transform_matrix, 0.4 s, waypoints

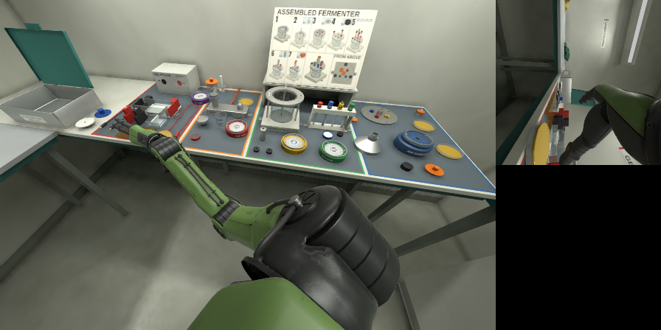R 743 -213 91, 73 -53 -43, 67 65 35, 96, tips 16 -10 123, 21 109 123, 4 153 102, -18 145 97. Base. Camera 101 -60 517, 43 -50 -75, -76 -65 0
matrix: -0.098 0.674 0.732 0.743 0.547 0.651 -0.526 -0.213 -0.831 0.349 -0.432 0.091; gripper: 0.096; thumb: 0.016 -0.010 0.123; index: 0.021 0.109 0.123; middle: 0.004 0.153 0.102; ring: -0.018 0.145 0.097
base: 0.000 0.000 0.000

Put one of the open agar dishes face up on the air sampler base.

matrix: -0.002 0.614 0.789 0.730 0.099 0.785 -0.611 -0.221 -0.995 0.077 -0.062 0.038; thumb: 0.017 -0.010 0.123; index: 0.022 0.108 0.123; ring: -0.018 0.145 0.098
